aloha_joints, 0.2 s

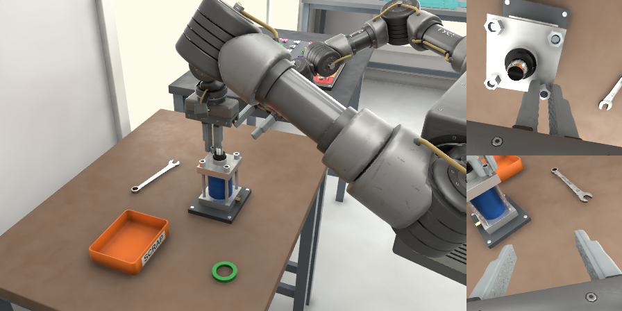R joints 98 35 -118 96 -7 15 -94, 617 -62 101, 22 83 -50, 97 -26 0, 70. L joints 117 8 -118 80 -70 30 85, 585 110 134, 0 0 -100, 97 23 0, 12. Torso joints 637. Base. Camera -3 776 658, 53 -67 -53, -78 -62 0
[2.039, 0.134, -2.064, 1.399, -1.229, 0.529, 1.477, 0.11, 1.712, 0.616, -2.051, 1.670, -0.120, 0.270, -1.644, 0.64, 0.637, 0.000, 0.000, 0.000]

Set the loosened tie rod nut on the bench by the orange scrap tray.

[2.039, 0.134, -2.055, 1.395, -1.241, 0.528, 1.989, 0.00, 1.712, 0.618, -2.051, 1.672, -0.120, 0.270, -1.644, 0.64, 0.638, 0.000, 0.000, 0.000]
